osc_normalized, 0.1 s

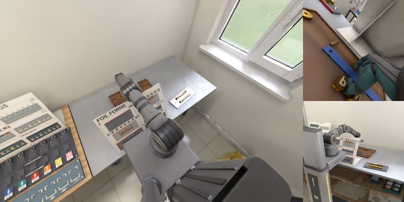R 486 -23 5, 0 0 -100, -100 0 0, 20, tips 14 17 90, 14 62 91, 5 37 62. Base. Head -34 58. Camera -3 120 766, 44 -30 -84, -57 -82 0

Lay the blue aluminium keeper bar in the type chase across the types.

[0.000, 0.000, 0.000, 0.000, 0.000, 0.000, 0.66, 0.000, 0.016, 0.003, 0.000, -0.013, 0.002, 0.000, 0.000, 0.000, 0.000, 0.000, 0.000, 0.000, 0.000]
